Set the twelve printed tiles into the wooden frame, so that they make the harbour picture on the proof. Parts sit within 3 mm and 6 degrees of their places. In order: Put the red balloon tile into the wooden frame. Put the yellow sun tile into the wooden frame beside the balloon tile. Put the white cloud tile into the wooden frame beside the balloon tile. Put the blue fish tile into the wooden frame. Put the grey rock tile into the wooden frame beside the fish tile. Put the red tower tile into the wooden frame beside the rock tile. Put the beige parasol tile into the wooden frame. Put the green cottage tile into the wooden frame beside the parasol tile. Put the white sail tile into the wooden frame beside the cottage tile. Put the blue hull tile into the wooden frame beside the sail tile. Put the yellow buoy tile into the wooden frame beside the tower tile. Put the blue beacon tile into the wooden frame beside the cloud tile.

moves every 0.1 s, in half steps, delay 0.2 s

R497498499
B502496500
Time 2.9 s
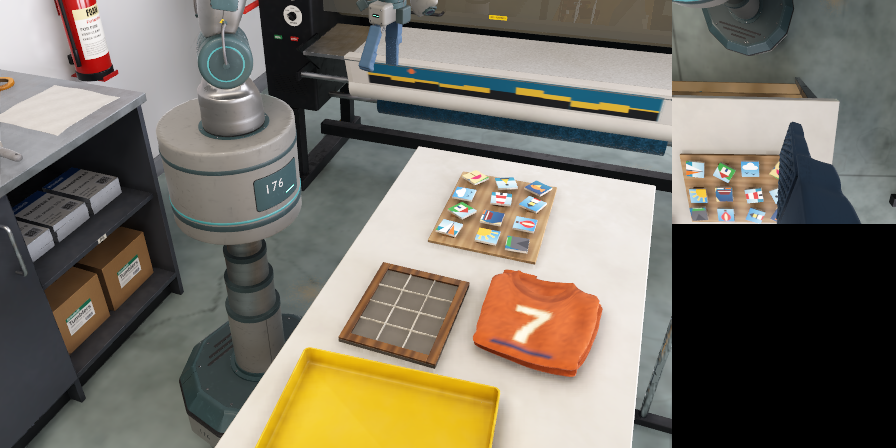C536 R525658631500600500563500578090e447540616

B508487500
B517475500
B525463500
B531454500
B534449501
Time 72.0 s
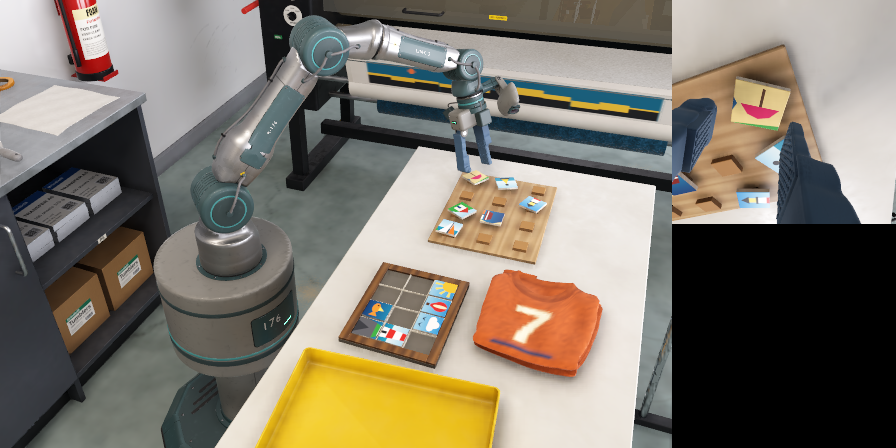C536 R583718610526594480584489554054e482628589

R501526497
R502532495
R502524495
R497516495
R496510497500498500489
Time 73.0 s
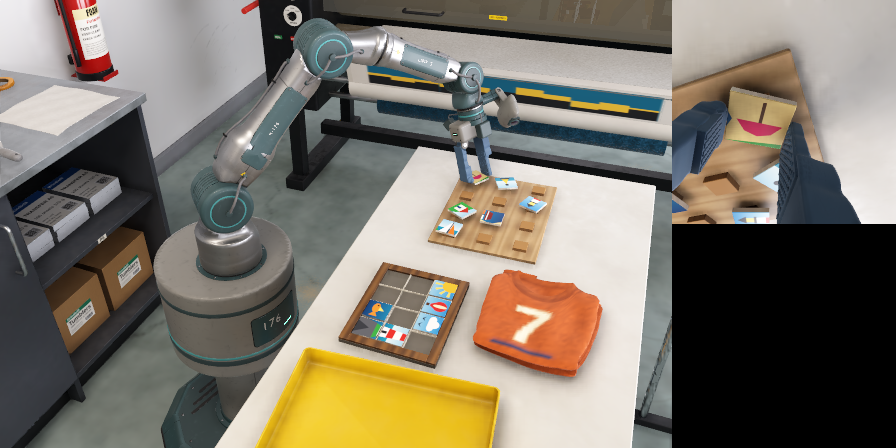C536 R584725609526595480583489554046e484630590

R492476493502498499500
R482464475505494497500
R469458457507488497500
R452460430511480495500
R437464413512474497500
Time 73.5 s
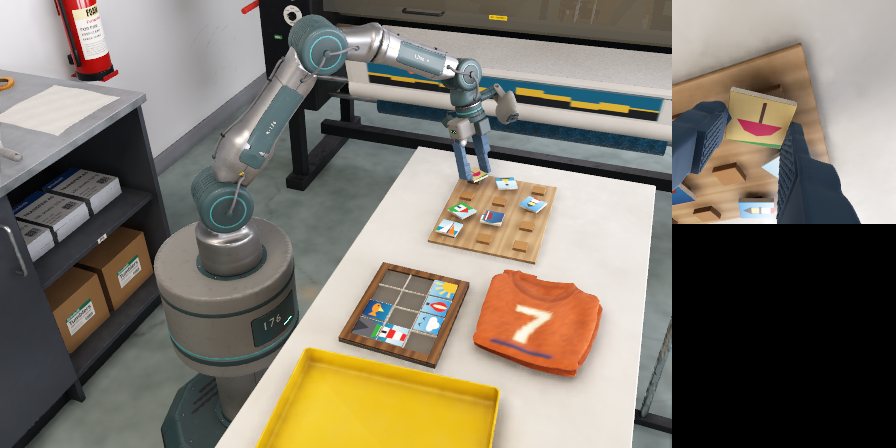C536 R582721606527595483582487556046e482627587

R427472397507474497500
R425480392503474496500
R423488388499474498500
R421490385496476500500
R420494383492478502500
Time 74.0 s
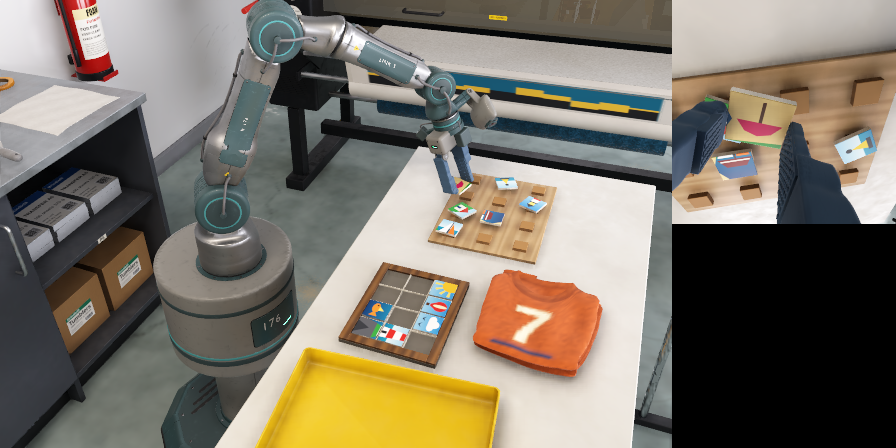C536 R568715585533594495568480570046e461613572

R420498383490480502500
R420502383488482503500
R420504383489484505500
R420506383491486504500
R423508384492488506500
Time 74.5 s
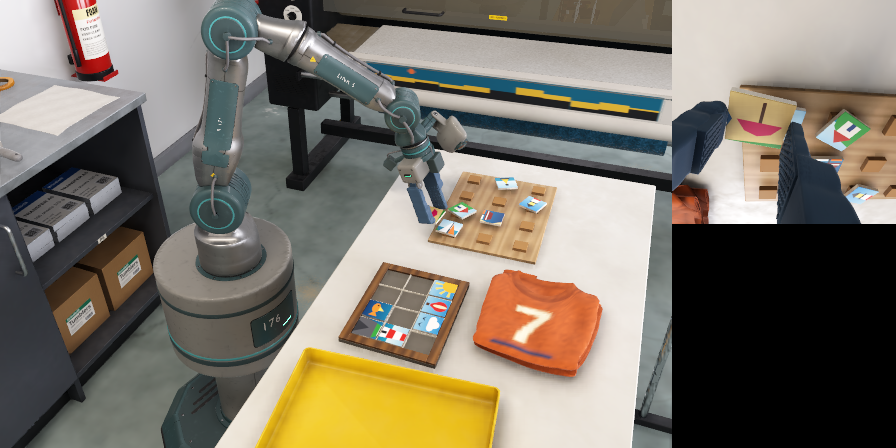C536 R546714553534594496552484584046e443607563

R427512388494488505500
R431516395495488504500
R443518412498492501500
R457520432500494500500
R475518456
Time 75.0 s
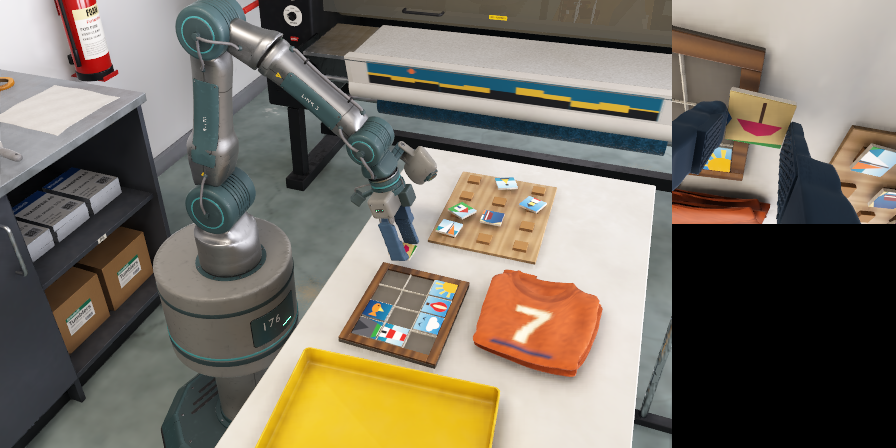C536 R529717528532595496543489590046e433606560

R486516476498498501500
R495508489
R498502496
hold
hold
